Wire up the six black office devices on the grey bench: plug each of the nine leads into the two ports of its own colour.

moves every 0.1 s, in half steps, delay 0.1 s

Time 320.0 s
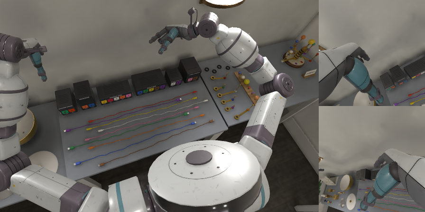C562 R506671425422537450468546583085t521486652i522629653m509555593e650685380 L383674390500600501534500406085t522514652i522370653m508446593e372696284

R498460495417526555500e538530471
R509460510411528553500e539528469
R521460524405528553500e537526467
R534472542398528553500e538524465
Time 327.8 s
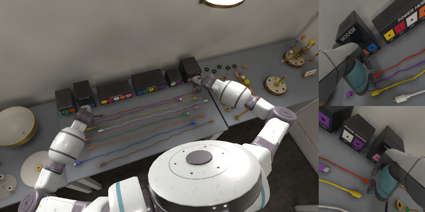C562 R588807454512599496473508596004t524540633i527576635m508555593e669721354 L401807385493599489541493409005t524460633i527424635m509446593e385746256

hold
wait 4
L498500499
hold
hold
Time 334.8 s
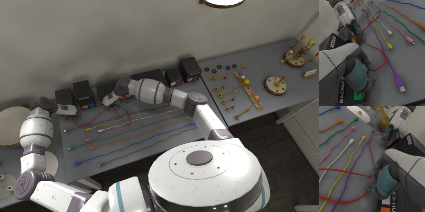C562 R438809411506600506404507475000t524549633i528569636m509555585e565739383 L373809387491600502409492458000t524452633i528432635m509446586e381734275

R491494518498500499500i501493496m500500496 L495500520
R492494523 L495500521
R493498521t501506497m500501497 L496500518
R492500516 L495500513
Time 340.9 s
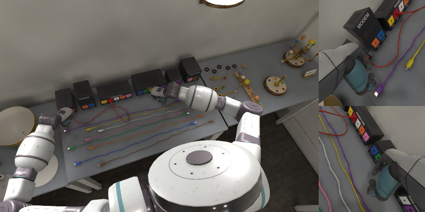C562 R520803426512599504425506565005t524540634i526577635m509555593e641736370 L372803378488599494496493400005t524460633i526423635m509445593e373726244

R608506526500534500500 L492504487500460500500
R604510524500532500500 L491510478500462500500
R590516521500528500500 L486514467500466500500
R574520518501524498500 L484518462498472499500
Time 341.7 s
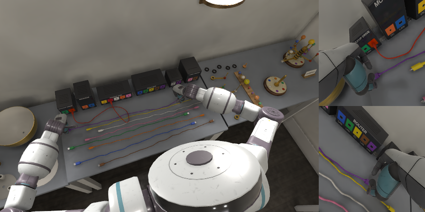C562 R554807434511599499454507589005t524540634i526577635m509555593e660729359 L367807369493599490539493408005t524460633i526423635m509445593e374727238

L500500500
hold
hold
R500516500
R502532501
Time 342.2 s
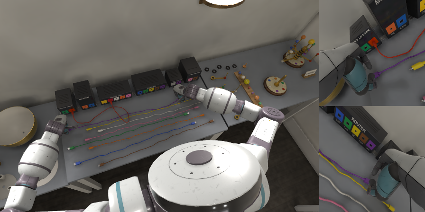C562 R555807434512599498455507589005t524540634i526577635m509555593e660729359 L367808368493599490540493408005t524460633i526423635m509445593e374727237

R503540499
R504534501501498498500
R498524506 L500498500
R494512511
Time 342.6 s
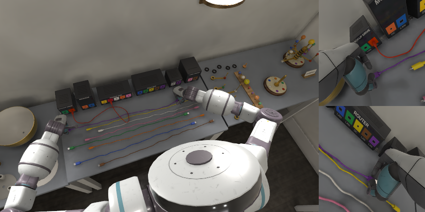C562 R555814434512599498454507589005t524540634i526577635m509555593e659732358 L367808368493599490540493408005t524460633i526423635m509445593e374727237

R490504516
R487502519
R490502516
hold
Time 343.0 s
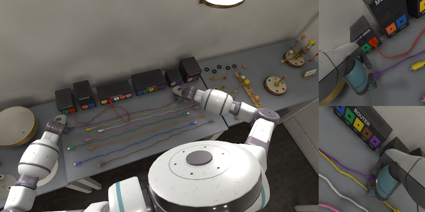C562 R553816437512599498454507589005t524540633i526577635m509555593e656734359 L367808368493599490540493408005t524460633i526423635m509445593e374727237

hold
Rt500500499
R498500499 L502502501
R491500495500498500500 L509512503
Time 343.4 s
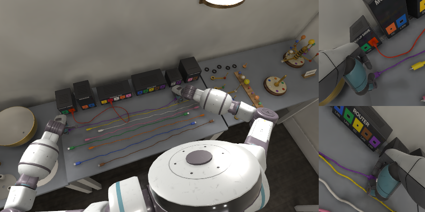C562 R553816438512599499454507589005t524540633i526577635m509555593e656734360 L367808368493599490540493408005t524460633i526423635m509445593e374727237

R484500490500494500500 L517526506
R481502487499492502500t500500501 L519536507
R482504490499492502500 L515540505499500502500
R489508494 L508538503e507516511
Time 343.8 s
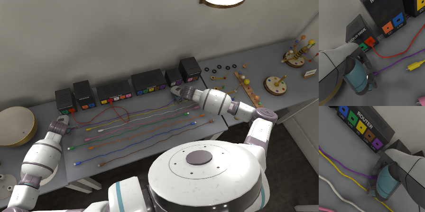C562 R550816436512599499451507587005t524540633i526577635m509555593e655735360 L370812369493599490540493408005t524460633i526423635m509445593e375730239

R496510499 L504532501
R502508501
Li500500501
L501506498
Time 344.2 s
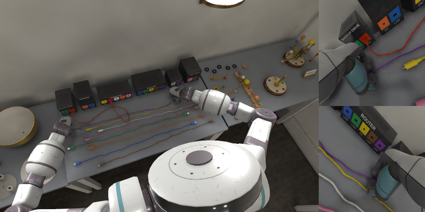C562 R549817436511599499449506586004t524540634i527576635m509555593e654735360 L371818370492599490540493408004t524460633i527424634m509445593e376733240

Ri500500501 Li500499502
Rt500502500 Lt500499500i500500501
Rt500505500i500496501 Lt499495500i500504501
hold
Rt500504500 Lt500496500
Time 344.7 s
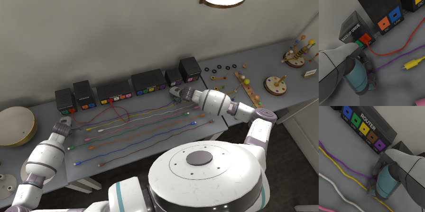C562 R549817436511599499449506586002t524542634i527576635m509555593e655735360 L371817370492599490540494408003t524458633i527425635m509445593e376733240

Rt500504500i500496501 Lt500497500i500504501
Ri500496501 Lt500497500i500504501
Rt500504500i500496501 Lt500497500i500504501
Rt500504500i500496501 Lt500496500i500504501
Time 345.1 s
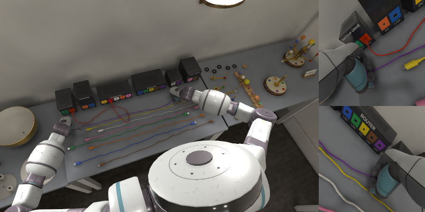C562 R549817436511599499449506586000t524547634i527571635m509555593e655735360 L371817370492599490540494408000t524454633i527430635m509445593e376733240

Rt500500499i500499500 Lt500499499i500502499m500500499
Rt501503497i501496498m500500498 Lt501493496i501507496m500501496
Rt501504497m500500497 Lt501495497i501505497
Rm500500496 L501508498498500499500t501497499i501504499m500500496
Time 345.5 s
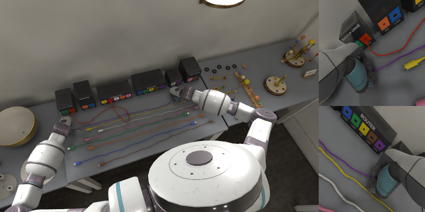C562 R549817436511599499449506586000t524548633i527569635m509555593e655735360 L371817370492599490540494408000t524452633i527431635m509445592e376733240

hold
R501506498
Rm500500499
L504504499
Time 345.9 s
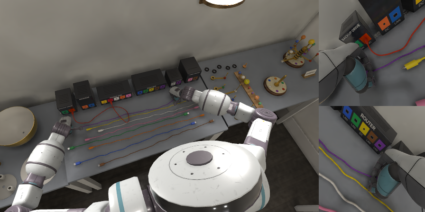C562 R549817436511599499449506586000t524548633i528569635m509555589e655735360 L371817370493599490540494409000t524452633i528432635m509445588e376733240

R501496498500498500500 L512490502498502499500
R502482501500496500500 L521472507500506500500
R502464505500492500500 L531446515500510500500
R504452506501488503500e514466507 L541432521500514500500m500500499
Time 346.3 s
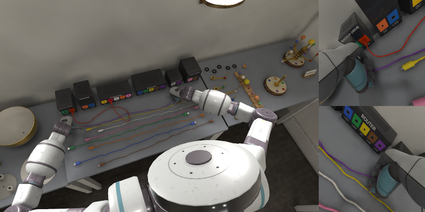C562 R549816436511599500448506585000t524548633i528569635m509555588e655735360 L373815370493599490538493408000t524452633i528432635m509445588e376732240

R506458506501482503500m500500499 L562440528500520500500m500500498
R507468509499478502500m500500498 L581458535503524499500
R507484509499474502500 L595476542503528499500m500500498
R509492512499474502500m500500498 L600490546501530498500
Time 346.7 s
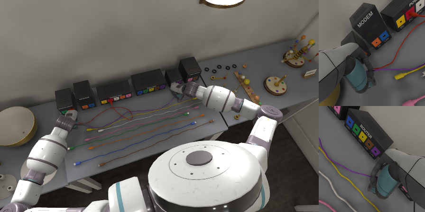C562 R550807437510599502438505579000t524549633i528569635m509555588e659728361 L385803376491599492526495404000t524452633i528432635m509445586e375731243

R509498512499474502500 L606496548501532498500e515526552
R509498512501472504500 L607498546501532498500e517526553
R509496512501472504500 L605496546503532499500e519526554
R509500510499472502500m500500501 L607498546503532497500e522530557
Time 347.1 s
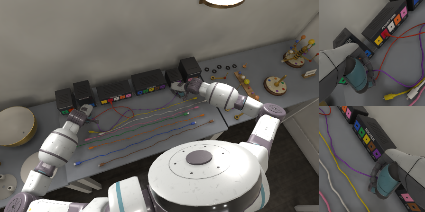C562 R551805440508600504424503565000t524549633i528569635m509555586e660724361 L406801386490599495504495400000t524452633i528432635m509445585e378736253

R509498512499472502500 L607498546503530497500e525528560
R509498512501474503500 L604498548501530498500
R509498512501474503500m500500501 L605498546501532498500
R507502509499472502500 L605496546503532499500
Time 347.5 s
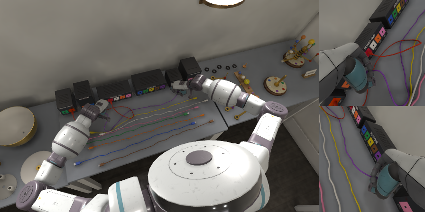C562 R553804442505600506413501549000t524549633i528569635m509555586e661721362 L428801396490600498482497402000t524452633i528432635m509445585e384742266

R507498511499472502500 L605496546503530497500
R507496511499472502500 L604496548503530497500
R509498512501472503500 L607498546501532498500
R509498512501472503500 L604496548503532499500e540510578
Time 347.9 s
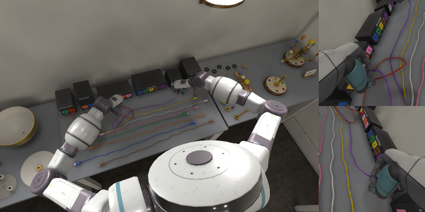C562 R554804444503600507405500531000t524549633i528569635m509555587e660721364 L449800406491600502460498408000t524452633i528432635m509445585e391747280

R509500510499472502500 L607496546503532499500e543506577
R507498511499472502500 L605498546503530499500e547506576
R507496511501472503500 L604496548503530499500
R509498512501474503500 L604498548501532496500m500500501
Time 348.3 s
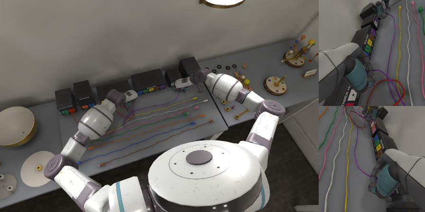C562 R556803447499600509401498511000t524549633i528569635m509555587e658722365 L471799416492600505441499420000t524452633i528432635m509445585e400749296

R511498512499474502500 L605496546501532496500
R509498512499474502500 L605494546503530499500
R508504513499474502500 L605496546503530499500
R513510517500478500500 L600498546503530499500m500500501
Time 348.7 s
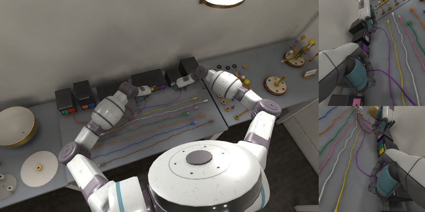C562 R557803449495600509400496492000t524549633i528569635m509555587e654724367 L493799425495600507424501435000t524452633i528432635m509445586e413749312

R515518522500482500500 L584510545503530499500
R515522522500486500500m500500499e476506515 L565520544503526499500
R514520520500490500500 L540526536503520499500
R510514514500494500500m500500498 L523522525503514499500
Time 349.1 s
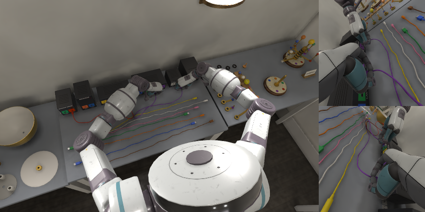C562 R560806453493599508402495479000t524549633i528569635m509555587e649726370 L511801435497600509412502452000t524452633i528432635m509445587e428748326

R506508508501496498500 L509514512
hold
hold
L498500499
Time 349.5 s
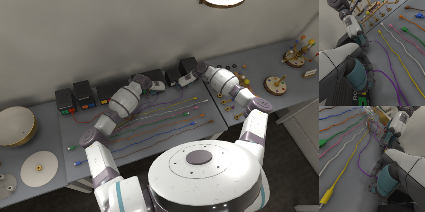C562 R561808455493599508403496475000t524549633i528569635m509555585e646727371 L514804438498599510409503458000t524452633i528432636m509445587e433748329

Lm500500499
hold
Lm500500498
hold
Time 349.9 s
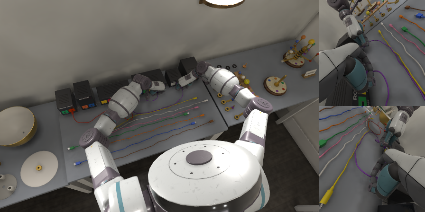C562 R562808455494599508403496475000t524549633i528569635m509555585e646727371 L514804438498599510410503457000t524452633i528432635m509445586e432749329

hold
R497498508502500501500
R493496514
R491496518
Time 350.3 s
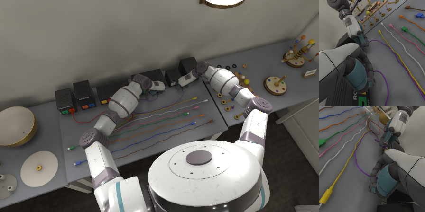C562 R561808456493599509403496475000t524549633i528569635m509555585e646727371 L514804438498599510410503457000t524452633i528432635m509445585e432749329

R492500516
R495500513
R496500511
R495498509
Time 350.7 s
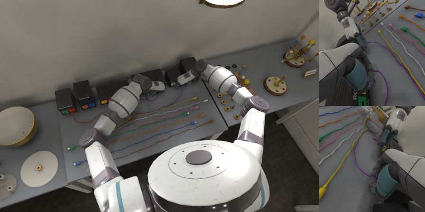C562 R560808459493599509403496475000t525548633i528569635m509555585e643728373 L514804438498599510410503457000t524452633i528432635m509445585e432749329

hold
Rm500500501
hold
hold
